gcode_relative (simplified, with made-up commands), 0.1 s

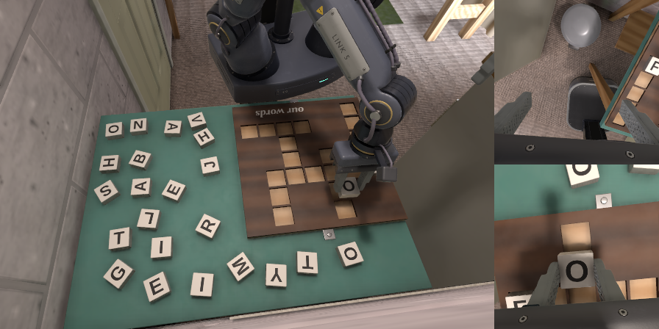R 554 -120 67, 20 -6 -98, -30 -96 0, 41. L 501 201 244, 0 0 -100, 0 -100 0, 110. Base. Camera 697 -434 615, -44 20 -88, 38 92 1

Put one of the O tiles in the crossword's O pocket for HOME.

T1 G91 G1 X-2.1 Y-0.1 Z-6.0 A-0.2 B0.0 C0.2 S33.0
